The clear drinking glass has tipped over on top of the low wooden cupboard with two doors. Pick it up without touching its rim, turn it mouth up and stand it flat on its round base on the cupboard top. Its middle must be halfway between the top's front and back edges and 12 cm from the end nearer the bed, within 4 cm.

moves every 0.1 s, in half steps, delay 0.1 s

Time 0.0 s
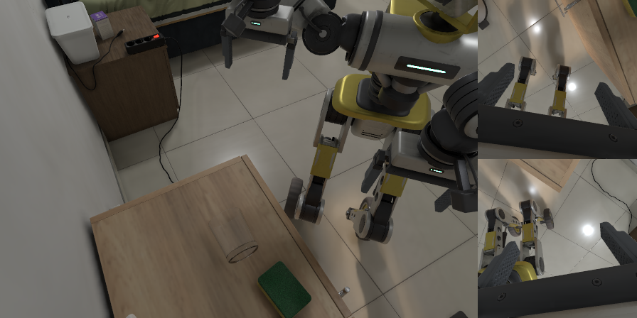C554 R513604378500600500405500531110e502564448 L573619312500600500405500531110e645562317

hold
R501500498500502500500
R501504492497506497500
R501510479494516492500
R501516467492528487500
R502520454490538481500e483508481
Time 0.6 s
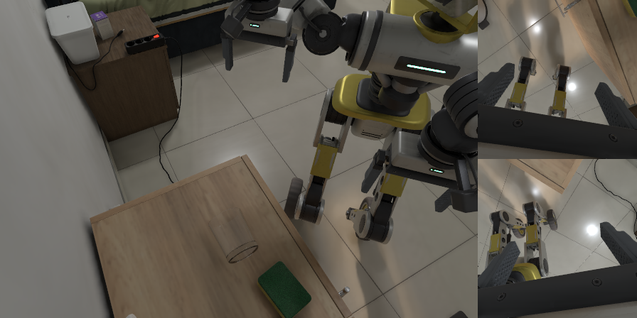C554 R513605376503600498407503537110e501564447 L573619312500600500405500531110e645562317

R501526443490548475500e476514479
R499532432489560471500e475514476
R497536425489570464500e475516474
R495538420493576461500e473520474
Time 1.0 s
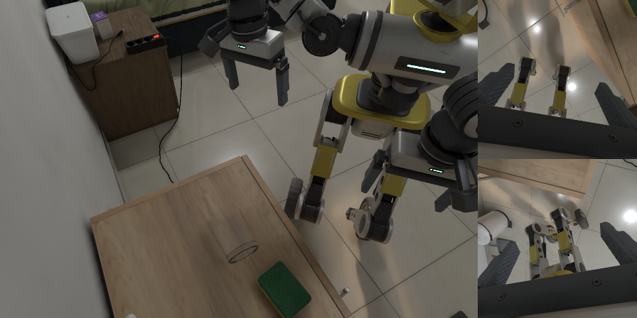C554 R513610364517598487427521565110e497565443 L573619312500600500405500531110e645562317

R487542417496582456500e473524474
R480548419498586453500e475526474
R474550423500588451500e476528479
R469552427505588451500e476530479
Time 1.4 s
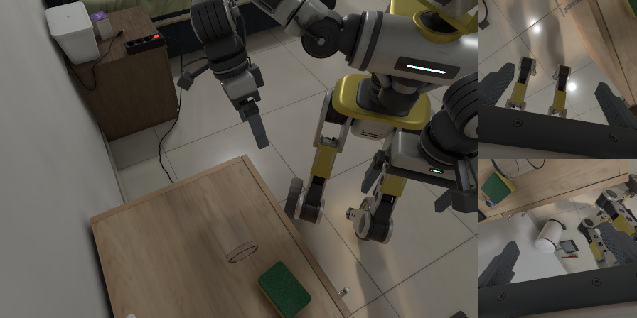C554 R511619347534589469485538592110e491570437 L573619312500600500405500531110e645562317

R464556434507586451500e480530480
R459556443508582454500e483528483
R459554455509574457500e484528486
R459550466507564462500e487524489
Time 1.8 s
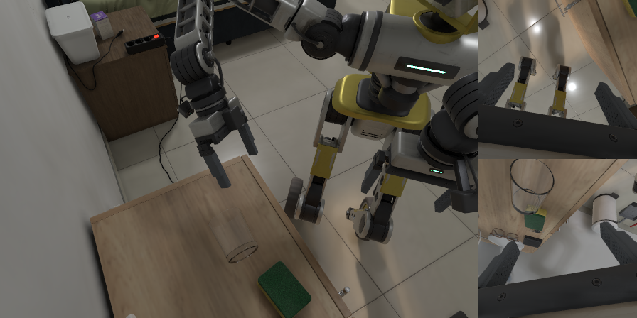C554 R503631333538578450554526580110e487576432 L573619312500600500405500531110e645562317

R464546475505554468500e490520492
R471538481505544474500e493516495
R479528488504532482500e495512496
R486516493501518490500
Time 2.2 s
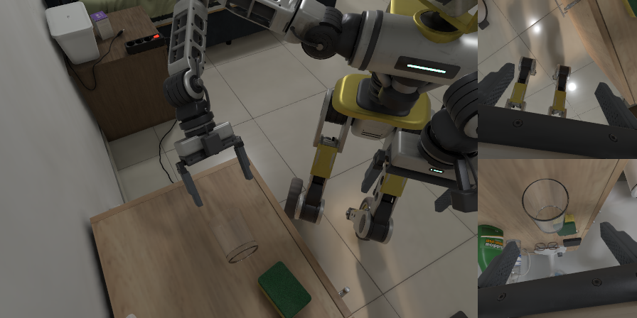C554 R496641327534572439585504552110e484581430 L573619312500600500405500531110e645562317

hold
R500502500500502500500
hold
hold
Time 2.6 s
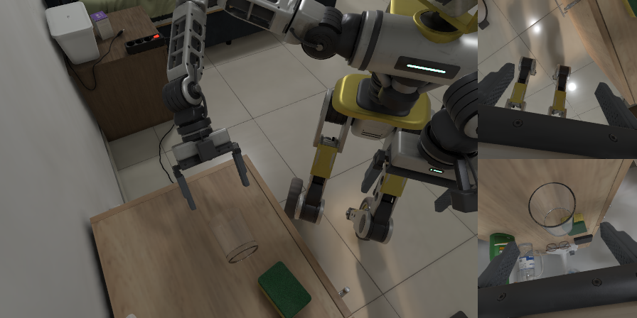C554 R494643327532571437590500544110e484582430 L573619312500600500405500531110e645562317

R503510491
R507524479
R512536466
R516542461
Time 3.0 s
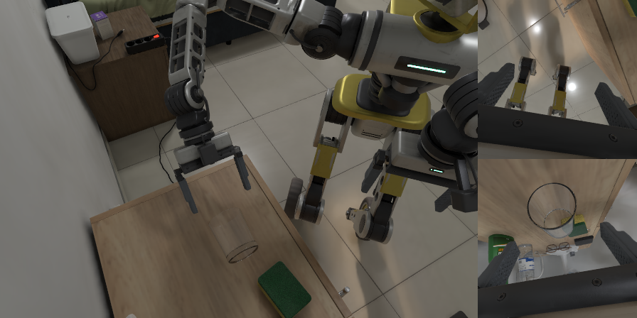C554 R495645324531571437590500544110e483583427 L573619312500600500405500531110e645562317

R519548458e492498438
R520548456e496492433
R520544461e498500434
R516534467e499504449
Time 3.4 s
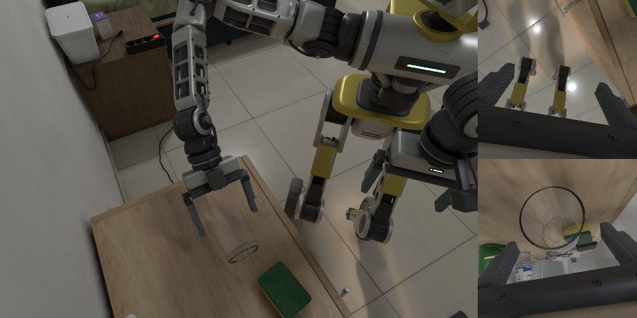C554 R499655316531571437590500545110e481583415 L573619312500600500405500531110e645562317

R513524477e500504464
R508516484e500504477
R503510491e500502487
R501506496
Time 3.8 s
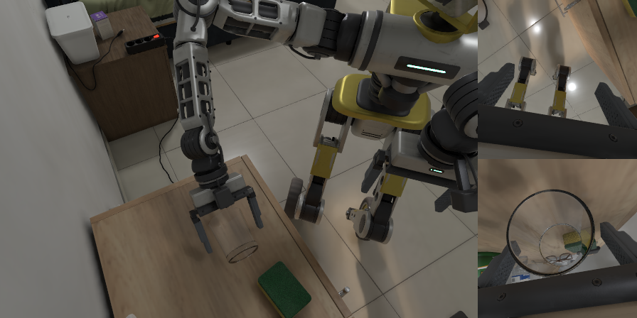C554 R501661310531571437590500545110e481584407 L573619312500600500405500531110e645562317

hold
hold
R500498500500498500460
R500500500500498500460
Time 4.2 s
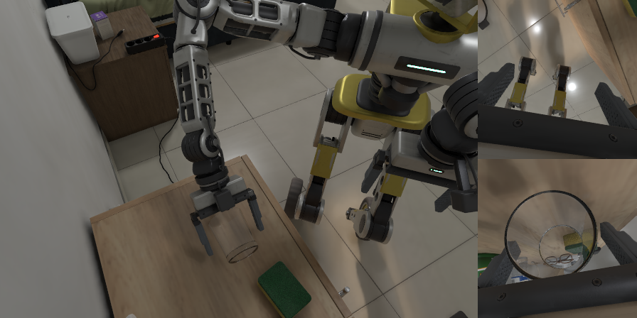C554 R502662310531571437590500544110e481584406 L573619312500600500405500531110e645562317

R500500500500500500460
R499502502500500500490
R499502502500500500490
R500502500501500498490
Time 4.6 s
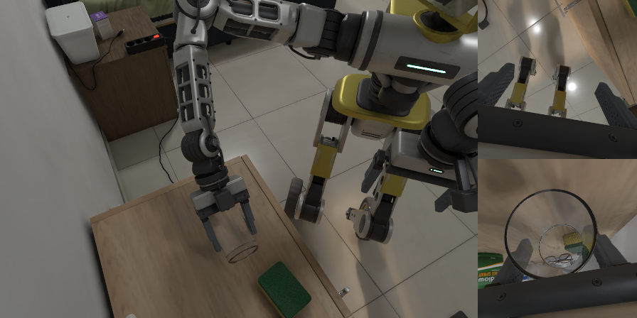C554 R502661310532571437589500545075e481585406 L573619312500600500405500531110e645562317

R500494500
R500476500
R500454500
R500434500
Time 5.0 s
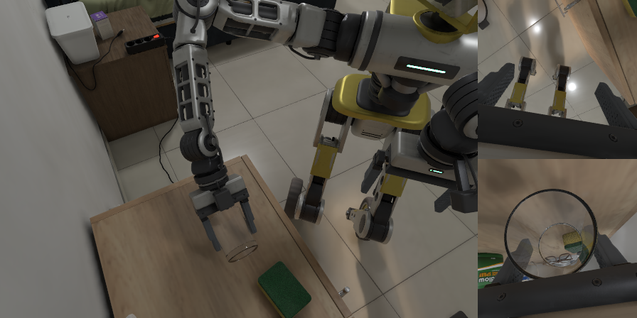C554 R502660310532571437589499545075e481584406 L573619312500600500405500531110e645562317

R500432500
R501444498
R500466500
R500484500
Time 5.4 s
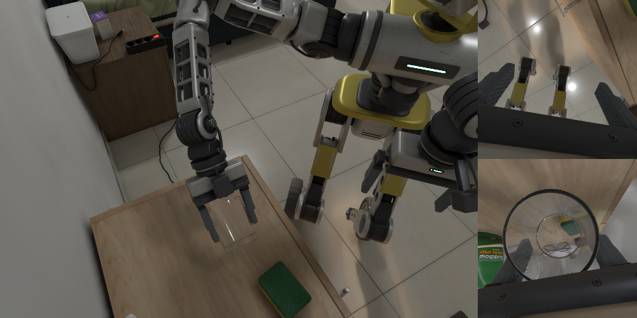C554 R502647310532571437589500545075e483578410 L573619312500600500405500531110e645562317

hold
hold
R497498501501496504500
R495498502500490511500
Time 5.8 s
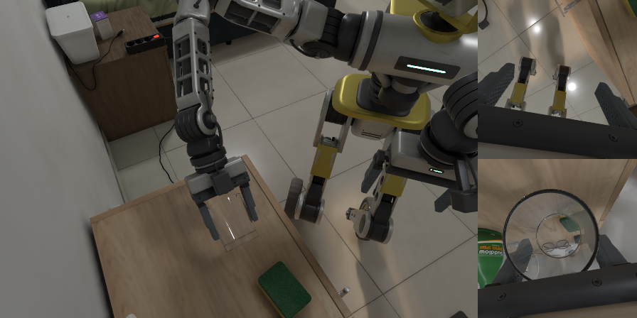C554 R502645310532571437589500545075e484577410 L573619312500600500405500531110e645562317

R490498505501484515500
R489498507503478520500
R487498508505474523500
R485498507504472525500
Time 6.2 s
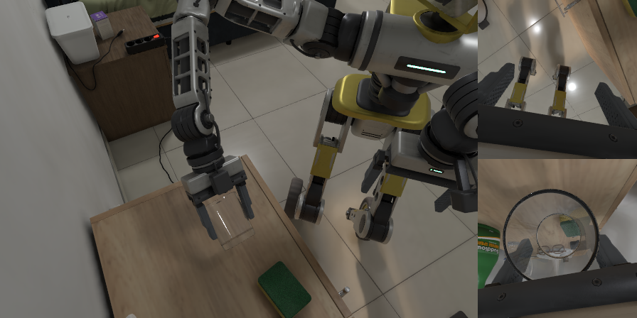C554 R500645311531575442583508555075e484576409 L573619312500600500405500531110e645562317

R485500507504472525500
R485500507504472525500
R486500510504472525500
R484498509504474525500
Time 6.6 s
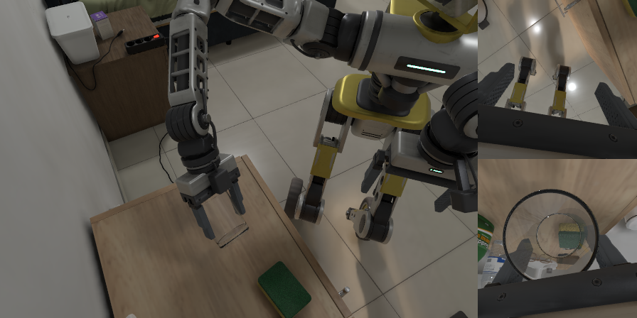C554 R497645312528582451567520571075e485574407 L573619312500600500405500531110e645562317

R484498509504474525500
R484498509504472525500
R482500508504472525500
R482500508504472525500
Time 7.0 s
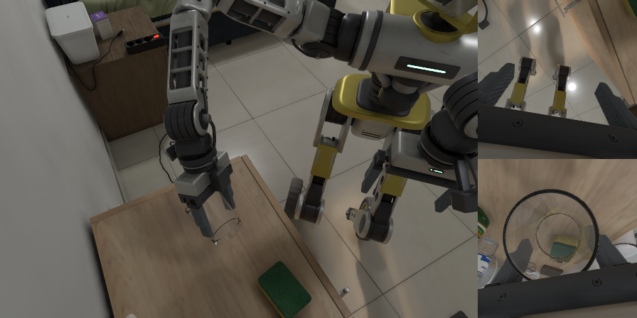C554 R493645314521588459547528584075e486572405 L573619312500600500405500531110e645562317

R484502509504472525500
R484500509504472525500
R482500508504472525500
R482500508504472525500
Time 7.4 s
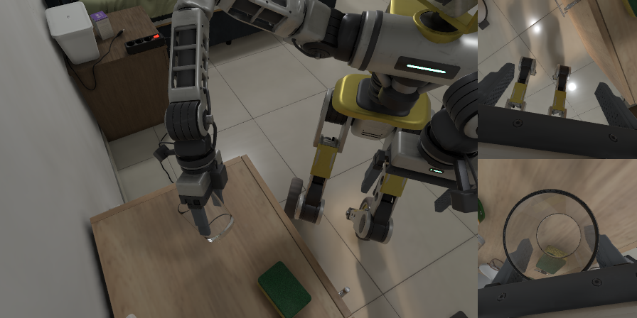C554 R489646316513593465523532592075e487570403 L573619312500600500405500531110e645562317

R482502508504472525500
R482504508504472525500
R481504510504474525500
R481504510504474525500
